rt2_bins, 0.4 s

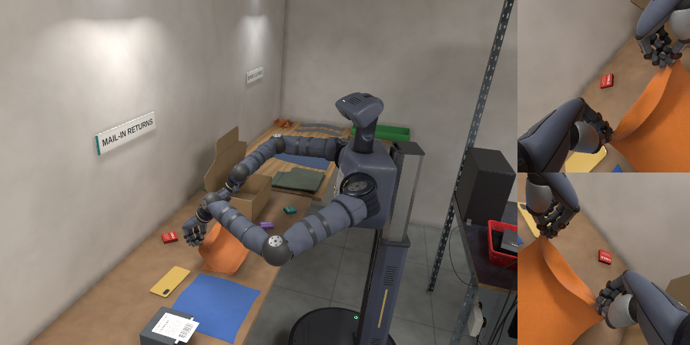R 597 -27 905, -9 -1 -100, 99 12 -9, 0, tips 16 43 122, 22 56 125, 4 55 124, -12 51 122, -27 53 110. L 640 162 905, -8 4 -100, -88 47 9, 0, tips 14 -41 124, 22 -49 125, 5 -48 126, -13 -47 121, -28 -49 110. Base. Camera 293 1336 1742, 10 -91 -41, -99 -12 3

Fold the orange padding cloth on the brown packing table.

0 126 129 144 129 129 127 255 128 128 128 128 128 128 128 128 128 128 128 128 128 128 128 127 129 144 128 128 128 255 128 128 128 128 128 128 128 128 128 128 128 128 128 128 128 128 128 128
